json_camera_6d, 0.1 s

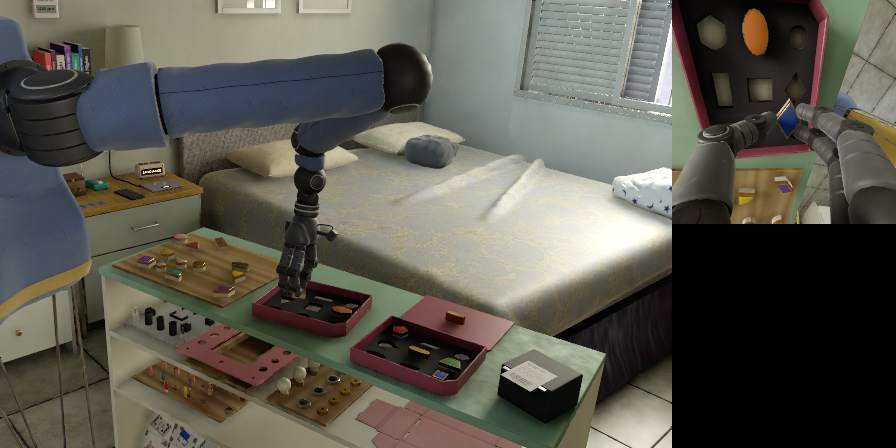R -93 149 1646, -12 97 22, -44 14 -88, 21, tips 0 -20 176, 15 24 178, -15 23 178. Base. Camera 798, 5 -94 -35
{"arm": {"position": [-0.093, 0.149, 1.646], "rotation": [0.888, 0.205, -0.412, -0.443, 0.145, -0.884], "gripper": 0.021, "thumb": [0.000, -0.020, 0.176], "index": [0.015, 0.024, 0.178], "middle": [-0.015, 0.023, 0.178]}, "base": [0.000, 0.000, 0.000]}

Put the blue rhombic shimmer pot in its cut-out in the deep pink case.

{"arm": {"position": [-0.078, 0.166, 1.628], "rotation": [0.911, 0.186, -0.368, -0.395, 0.141, -0.908], "gripper": 0.006, "thumb": [0.000, -0.011, 0.174], "index": [0.015, 0.017, 0.176], "middle": [-0.015, 0.016, 0.176]}, "base": [0.000, 0.000, 0.000]}
